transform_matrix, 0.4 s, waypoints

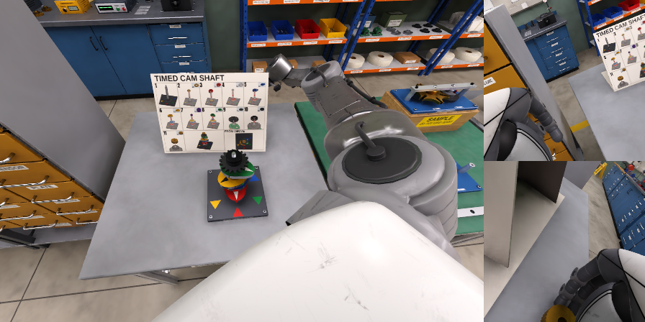R 698 -553 19, 0 -1 -100, 67 74 -1, 34, tips 14 25 134, 25 75 135, 6 75 135, -11 44 63. L 460 333 368, -11 -20 -97, -89 46 0, 34, tips 14 -16 125, 16 -86 126, 7 -47 80, -11 -44 71. Base. Head -37 53. Camera 114 -45 615, 47 -36 -80, -61 -79 0
right matrix: -0.740 0.673 -0.002 0.698 0.673 0.740 -0.007 -0.553 -0.003 -0.007 -1.000 0.019; gripper: 0.034; thumb: 0.014 0.025 0.134; index: 0.025 0.075 0.135; middle: 0.006 0.075 0.135; ring: -0.011 0.044 0.063
left matrix: -0.447 -0.888 -0.108 0.460 -0.865 0.460 -0.200 0.333 0.227 0.004 -0.974 0.368; gripper: 0.034; thumb: 0.014 -0.016 0.125; index: 0.016 -0.086 0.126; middle: 0.007 -0.047 0.080; ring: -0.011 -0.044 0.071
base: 0.000 0.000 0.000
head: -0.653 0.926

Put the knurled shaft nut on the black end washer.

right matrix: -0.739 0.673 -0.002 0.698 0.673 0.739 -0.007 -0.560 -0.004 -0.007 -1.000 0.081; gripper: 0.019; thumb: 0.016 0.055 0.125; index: 0.024 0.059 0.131; middle: 0.006 0.060 0.130; ring: -0.011 0.046 0.060
left matrix: -0.448 -0.888 -0.108 0.460 -0.865 0.460 -0.200 0.333 0.227 0.004 -0.974 0.368; thumb: 0.013 -0.017 0.125; index: 0.016 -0.086 0.127
